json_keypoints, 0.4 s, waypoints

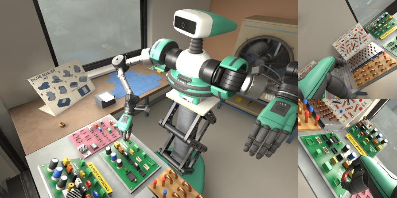R 413 -110 63, -1 0 -100, 93 36 -1, 12, tips 15 29 125, 15 67 125, 7 44 69, -10 41 61, -21 41 55. L 297 420 394, 0 -1 -100, -100 0 0, 96, tips 15 12 123, 21 -106 124, 4 -106 125, -13 -107 122, -28 -104 102. Base. Camera 775 449 783, -56 -60 -57, -73 69 0
{"right": {"points": [413.6, -109.5, 183.3, 397.9, -115.8, 63.4, 427.5, -104.2, 63.1], "thumb": [14.9, 28.5, 124.6], "index": [15.0, 66.8, 125.2], "middle": [6.7, 43.9, 68.6], "ring": [-10.2, 41.0, 60.9], "little": [-21.4, 40.5, 55.0]}, "left": {"points": [296.7, 420.8, 513.5, 238.6, 419.9, 393.6, 354.6, 420.1, 393.4], "thumb": [15.1, 12.0, 123.1], "index": [21.1, -105.7, 124.2], "middle": [4.0, -106.2, 125.3], "ring": [-12.5, -106.9, 121.5], "little": [-28.1, -104.4, 102.2]}, "base": [0.0, 0.0, 0.000]}

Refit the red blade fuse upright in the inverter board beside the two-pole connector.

{"right": {"points": [424.6, -56.1, 183.6, 417.4, -64.7, 63.7, 430.1, -49.2, 63.5], "thumb": [15.0, 33.3, 123.5], "index": [15.1, 62.4, 125.1], "middle": [6.6, 43.8, 69.3], "ring": [-10.4, 41.3, 60.7], "little": [-20.9, 40.5, 54.9]}, "left": {"points": [296.7, 420.7, 513.6, 238.6, 419.8, 393.6, 354.6, 420.0, 393.6]}, "base": [-0.1, 0.0, 0.000]}
